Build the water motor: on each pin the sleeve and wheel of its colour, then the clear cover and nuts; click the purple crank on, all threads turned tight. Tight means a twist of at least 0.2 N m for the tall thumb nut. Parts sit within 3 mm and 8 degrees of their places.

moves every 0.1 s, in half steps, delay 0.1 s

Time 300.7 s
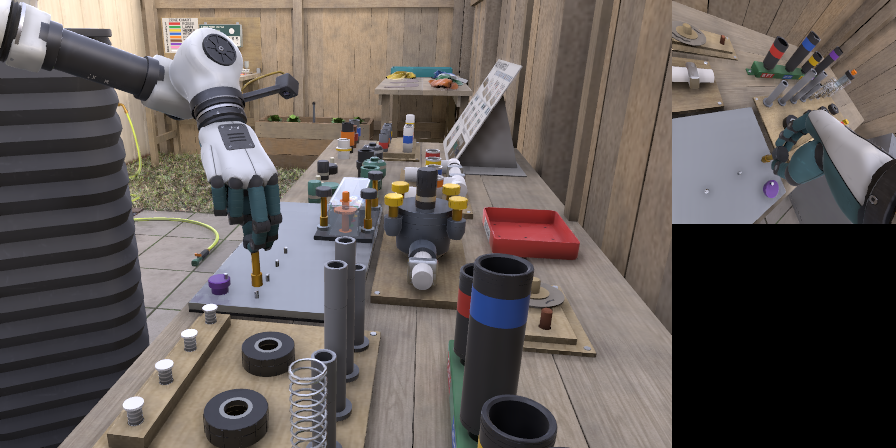C519 R477559403499600500549500413018t515528624i523561625m506562625r490541557l478541551e391486401

R509494524500488500500
R518492551500472500500t500514496
R528492585500454500500i500495499
R533490609499442498500
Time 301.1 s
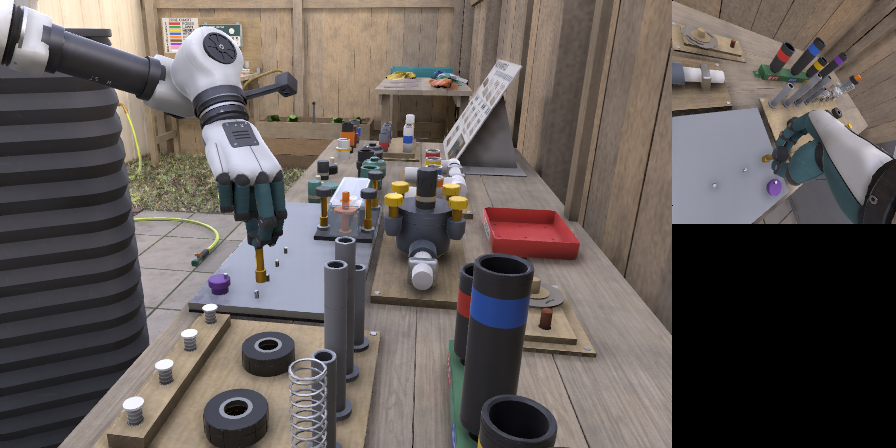C519 R479558407499600500556501417018t515528624i523561625m506562625r490543556l478542551e390489403

R532488625499436498500
R525486629500432500500
R515482631500430500500
R510480628502428499500
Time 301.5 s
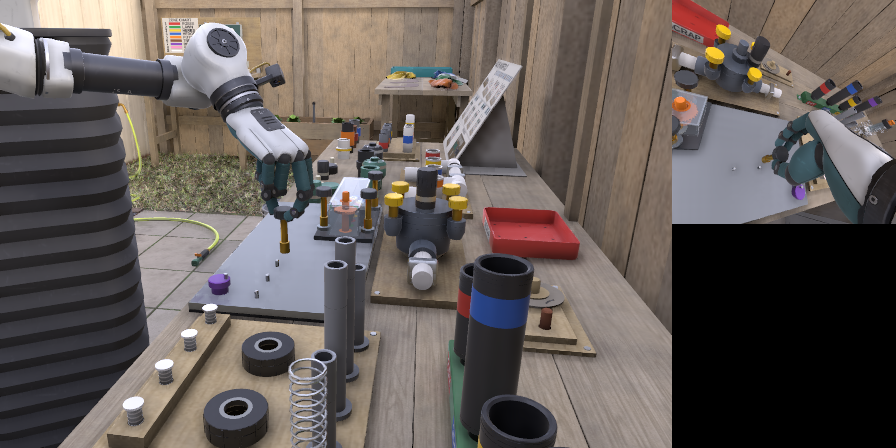C519 R485556430500600500584500446018t515528624i524561625m506563625r490543556l478542551e388502414

R508482618502426499500
R512486604500426500500
R514492588500426500500
R519494578500426500500
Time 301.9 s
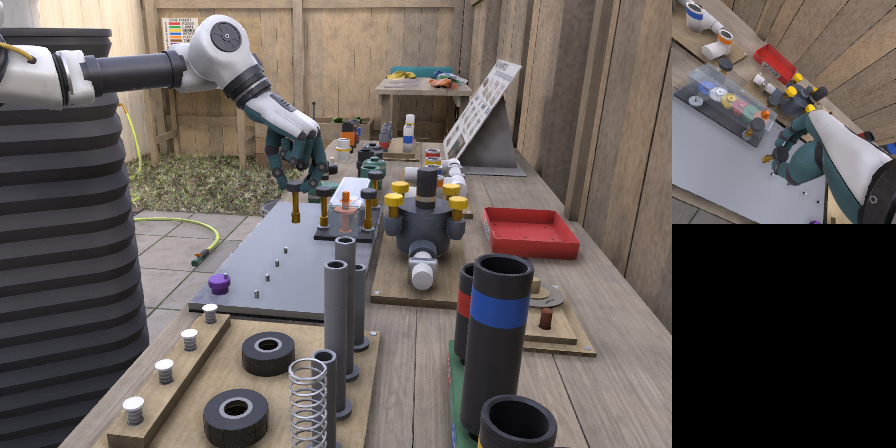C519 R487553452500600500600500492018t515528624i524561625m506563625r490543556l478542551e388510424

R525496572500424500500
R529496570500424500500
R530496572502426499500
R532496578503426501500
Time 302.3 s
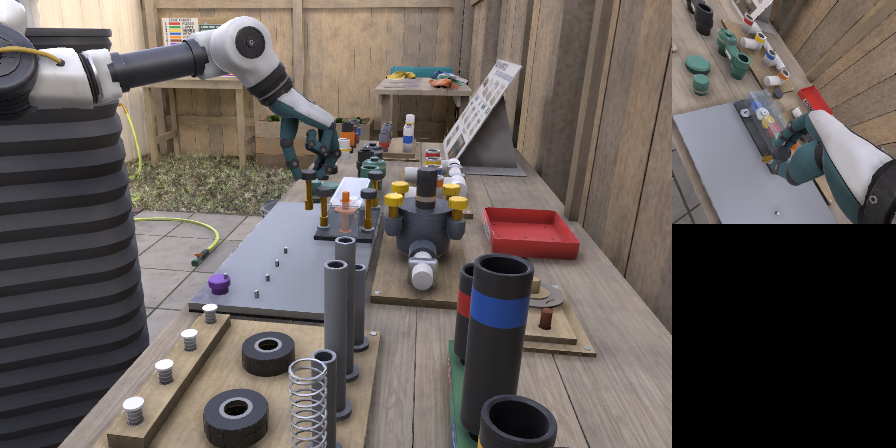C519 R492553467500600499591500542018t515528624i524561625m506563625r490543556l478542551e395512429

R533496582501428502500
R534494583500430500500
R529494577499440498500t501514496m500491496
R523496566499450498500
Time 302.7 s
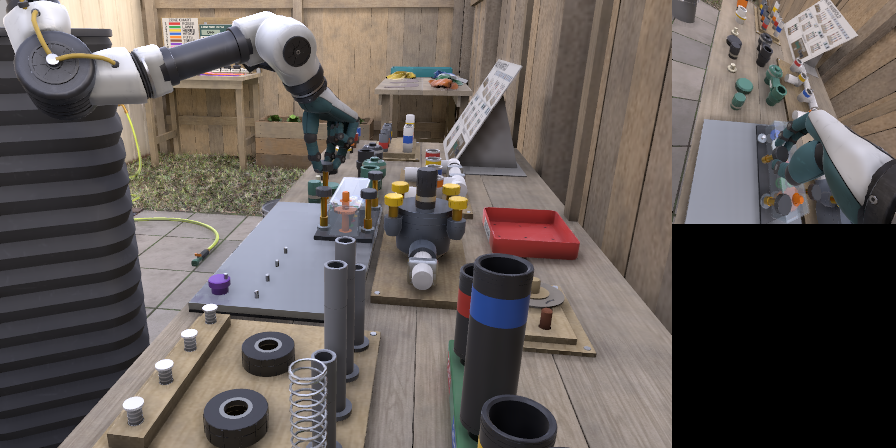C519 R498553482499600500561501579018t515528624i524561625m506563625r490543556l478542551e409514443

R515502548500466500500
R508508529500478500500
R502508512
R499502504
